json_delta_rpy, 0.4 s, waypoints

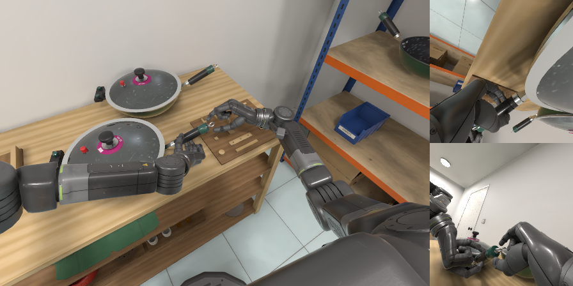R 511 -207 155, 15 88 -45, 44 34 83, 16, tips 15 25 124, 15 69 125, 7 43 74, -10 40 66, -21 39 60. L 519 -110 107, 97 -25 -2, 13 44 89, 24, tips 15 -27 124, 24 -66 126, 6 -66 125, -10 -43 55, -22 -42 51. Base. Head -22 50. Camera 64 -31 633, 59 -24 -77, -38 -93 0

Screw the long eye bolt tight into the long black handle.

{"right": {"position": {"x": 0.6, "y": 0.2, "z": -0.4}, "rotation": {"roll": 0.1, "pitch": 0.0, "yaw": 0.0}, "grip": 0.10, "thumb": {"thumb_x": 0.0, "thumb_y": 5.0, "thumb_z": 0.0}, "index": {"index_x": 0.0, "index_y": -4.0, "index_z": 0.0}, "middle": {"middle_x": 0.0, "middle_y": 0.1, "middle_z": 0.2}, "ring": {"ring_x": -0.1, "ring_y": 0.2, "ring_z": 0.1}, "little": {"little_x": 0.3, "little_y": -0.1, "little_z": 0.0}}, "left": {"position": {"x": 0.4, "y": 0.0, "z": -0.1}, "rotation": {"roll": -0.1, "pitch": 0.0, "yaw": 0.0}, "grip": 0.10, "thumb": {"thumb_x": 1.5, "thumb_y": -14.9, "thumb_z": -4.0}, "index": {"index_x": -0.4, "index_y": 6.0, "index_z": -1.6}, "middle": {"middle_x": 0.0, "middle_y": 11.1, "middle_z": -4.9}, "ring": {"ring_x": -0.3, "ring_y": 0.6, "ring_z": 0.1}, "little": {"little_x": 0.4, "little_y": 0.0, "little_z": 0.0}}, "base": {"forward": 0.0, "left": 0.1, "turn_left": 0.0}}
